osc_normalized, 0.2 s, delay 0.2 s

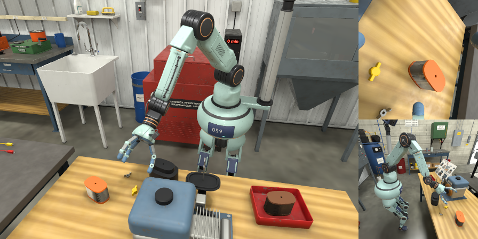R 567 -274 168, 78 -16 -60, 8 -94 34, 133, tips 0 -75 147, 64 37 147, -65 38 147. Base. Camera 1132 89 740, -82 -26 -51, -30 95 1

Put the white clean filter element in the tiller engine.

[0.105, -0.293, -0.076, -0.038, -0.029, -0.022, -0.88, 0.000, 0.000, 0.000, 0.000, 0.000, 0.000, 0.000, 0.000, 0.000, 0.000, 0.000, 0.000]
